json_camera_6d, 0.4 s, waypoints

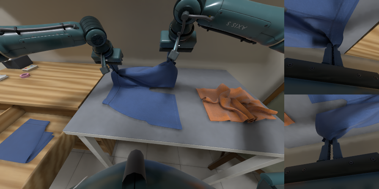R 122 -153 430, 6 27 96, -99 -6 8, 8. L -133 -128 496, 5 27 96, -99 -8 8, 3. Base. Head -3 41. Camera 537, 0 -75 -66
{"right": {"position": [0.122, -0.153, 0.430], "rotation": [-0.080, 0.961, -0.263, -0.995, -0.061, 0.080], "gripper": 0.008}, "left": {"position": [-0.133, -0.128, 0.496], "rotation": [-0.094, 0.959, -0.269, -0.994, -0.076, 0.077], "gripper": 0.003}, "base": [0.000, 0.000, 0.000], "head": [-0.052, 0.722]}

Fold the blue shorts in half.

{"right": {"position": [0.112, -0.112, 0.399], "rotation": [-0.082, 0.961, -0.264, -0.995, -0.064, 0.079], "gripper": 0.005}, "left": {"position": [-0.138, -0.101, 0.473], "rotation": [-0.093, 0.961, -0.260, -0.994, -0.075, 0.080], "gripper": 0.001}, "base": [0.000, 0.000, 0.000], "head": [-0.051, 0.722]}
